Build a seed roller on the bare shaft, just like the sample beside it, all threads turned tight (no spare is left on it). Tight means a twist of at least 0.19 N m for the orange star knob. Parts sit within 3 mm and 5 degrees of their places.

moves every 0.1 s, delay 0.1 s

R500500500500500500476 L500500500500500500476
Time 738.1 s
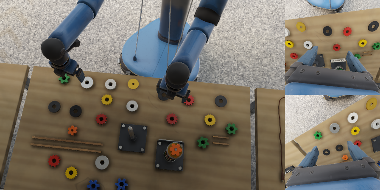C572 R424765353500600500592500461094e456721425 L527765330500600500592500461094e561730399

R501501501499502500500 L500500500499498501500
R501502501497506500500 L500501501499494502500
R502505503495513499500 L500503502498487505500
R504508505492521498500 L500505503496480508500
R507509507488528496500 L501505504495472511500
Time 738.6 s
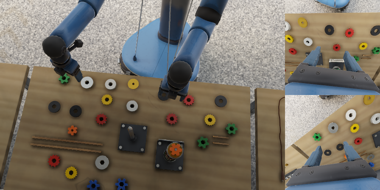C572 R425768354501600492582495443070e457724430 L527767331493600496598506479070e563732402

R509509509485534493500 L501504505495466515500
R511506510485538491500 L500501507497462518500
R511502511485539489500 L500497507498461519500
R512498512485538486500 L499494507500462520500
R513494513484538484500 L499491508502463522500
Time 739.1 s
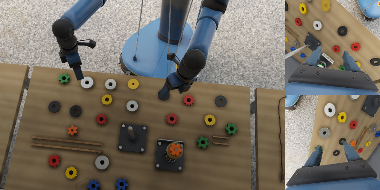C572 R430770359503593463524463410070e465733450 L527767334470593477581537545070e572736418

R513490514485537482500 L500488508503464523500
R513486515485535480500 L501485509505464524500
R514482515485534478500 L502482510506465526500
R514478516485534476500 L502479510507466527500
R514474518485532474500 L502476510509468528500
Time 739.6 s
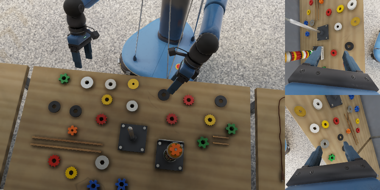C572 R439760369501575434441447439070e477737472 L527756340449575457504552585070e578737436

R514471519485530473500 L503473510509470529500
R513468519485529471500 L505471510510471530500
R513465519484527470500 L505470511511472531500
R512465518485524472500 L505471510510476529500
R510469516488519476500 L505474508509481525500
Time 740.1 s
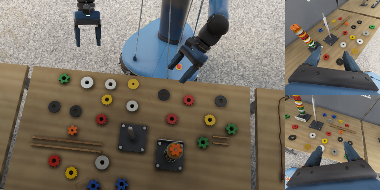C572 R446741379497553415402481492070e489734491 L530740345440553440439518577070e581734453

R507476512491513482500 L505480506507486519500
R505483508493509487500 L503486504505491513500
R503490504496505492500 L501492502503494508500
R501495502498503496500 L501495501501497504500
R500497501499501498500 L501498500500499502500
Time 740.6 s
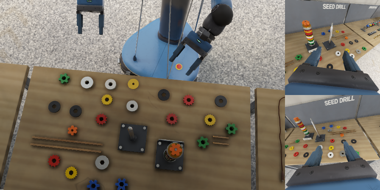C572 R448734383495546411400499505070e494732497 L531734347439546435427501569070e582732459

L500500500
R500500500500500500500
hold
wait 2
B502498502
B507492508
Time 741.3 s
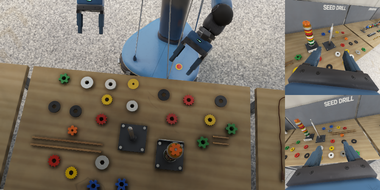C572 R448734383495545411400500505070e494732497 L532734347439545435427500568070e582732460

B514483516
L497500499 B522475524
B528469531
B533464537
B537459541
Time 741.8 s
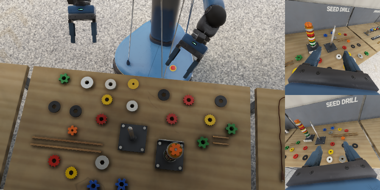C572 R439734368504545411400500495070e474732487 L526734341446545429421500561070e565732458

B541456545
B542455547
B542455547
B541455546
B540457544
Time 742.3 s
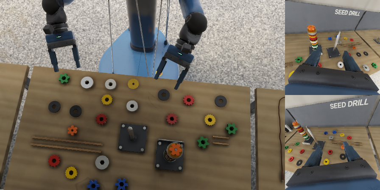C572 R427734340520545413403500478070e440732463 L517734328459545421411500546070e535732451

B536461540
B531466535
B525472529
B519478522
B512486514
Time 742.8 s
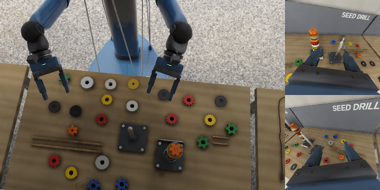C572 R421735317531546417406500465070e419732442 L512734318470546416406500534070e514732442

B505494507
hold
hold
hold
hold
